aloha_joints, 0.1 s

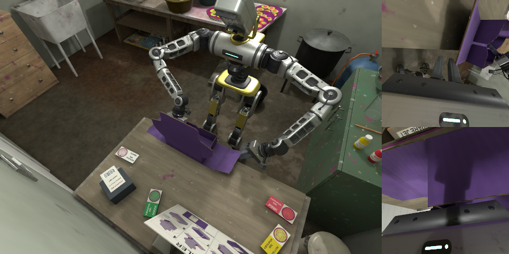R joints 88 30 -114 98 -131 58 -95, 538 -112 41, 54 2 -84, -4 100 0, 2. L joints 91 69 -120 92 -40 41 -4, 453 275 48, 21 -65 -73, 3 -74 67, 14. Torso joints 437. Base. Camera 983 377 969, -47 -37 -80, -57 82 -5
[1.580, 1.200, -2.094, 1.613, -0.701, 0.716, -0.064, 0.12, 1.542, 0.526, -1.985, 1.715, -2.294, 1.007, -1.655, 0.02, 0.437, 0.000, 0.000, 0.000]

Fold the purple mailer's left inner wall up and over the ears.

[1.647, 1.154, -2.094, 1.639, -0.776, 0.599, 0.077, 0.19, 1.527, 0.529, -1.995, 1.713, -2.316, 0.989, -1.656, 0.01, 0.437, 0.000, 0.000, 0.000]
